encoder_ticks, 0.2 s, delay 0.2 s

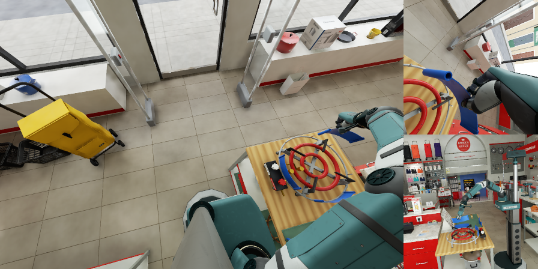R joints -32 51 66 29 -46, 680 371 320, 32 -31 -89, 37 91 -19, 0, tips 15 33 124, 21 44 118, 5 44 115. Torso joints 843. Base. Head 77 66. Camera -47 231 921, 9 40 -91, 98 -22 0
1684,2627,2800,2379,1522,0,15,33,124,21,44,118,5,44,115,843,0,0,2048,2928,2797

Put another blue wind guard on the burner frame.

1610,2651,2817,2247,1337,0,19,63,112,19,31,110,6,35,108,843,0,0,2048,2927,2797
